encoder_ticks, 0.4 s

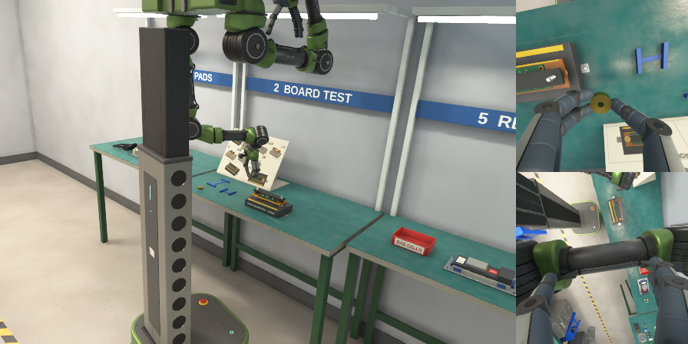R joints -2 78 129 -1 113 1, 266 -213 1620, 0 0 -100, 100 0 0, 126, tips 0 -75 146, 12 74 147, -12 74 147. L joints -23 -2 92 -37 -103 -73, 427 143 926, 0 -3 -100, 3 100 -3, 20, tips 0 19 144, 12 -19 146, -12 -18 146. Torso joints 823. Base. Camera -719 -1320 1572, 60 73 -32, 79 -61 6
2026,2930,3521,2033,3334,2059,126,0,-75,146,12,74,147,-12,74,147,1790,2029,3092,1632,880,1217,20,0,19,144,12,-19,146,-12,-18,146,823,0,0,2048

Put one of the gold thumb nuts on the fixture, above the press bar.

2026,2930,3521,2033,3334,2059,126,0,-75,146,12,74,147,-12,74,147,1645,2061,3058,1650,845,1272,6,0,10,142,12,-10,144,-12,-11,144,823,0,0,2048
